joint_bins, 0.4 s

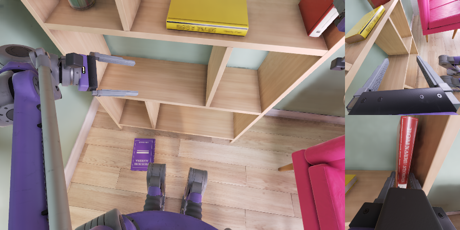R joints 26 -15 74 109 19 -106, 551 -347 1034, 98 -14 -14, -14 -99 0, 39. L joints 35 -19 87 67 91 54, 359 168 879, 40 -77 -51, -91 -25 -33, 80. Torso joints 21. Head 8 64. Camera 69 9 1269, 43 6 -90, 14 -99 0

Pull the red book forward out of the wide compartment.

126 133 128 130 126 126 124 128 128 128 128 128 128 255 128 128 128
